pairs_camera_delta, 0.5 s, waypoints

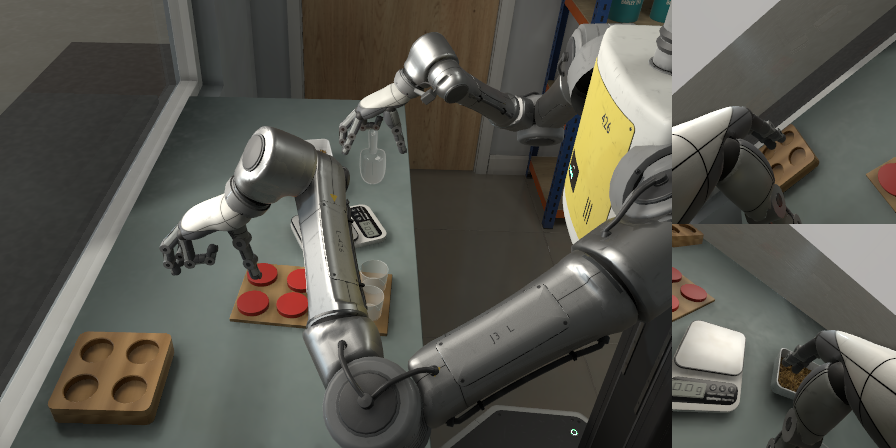R 82 -163 1383, 0 79 61, -99 -6 9, 104, tips 9 -10 133, 26 112 135, 7 113 135, -11 44 71. L -182 64 979, 0 79 61, 99 6 -9, 104, tips 9 10 133, 26 -112 135, 6 -113 135, -11 -43 71. Base. Camera 863, 0 -79 -61

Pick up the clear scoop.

R: position x=+1 y=+0 z=+1 rotation rx=+0.0 ry=-0.1 rz=+0.1 thumb thumb_x=+0 thumb_y=+0 thumb_z=+0 ring ring_x=+0 ring_y=+0 ring_z=+0 | L: position x=+1 y=-1 z=+0 rotation rx=+0.0 ry=-0.1 rz=+0.1 thumb thumb_x=+0 thumb_y=+0 thumb_z=+0 index index_x=+0 index_y=+0 index_z=+0 ring ring_x=+0 ring_y=-1 ring_z=+0 | base forward=-37 left=-42 turn_left=-13.2
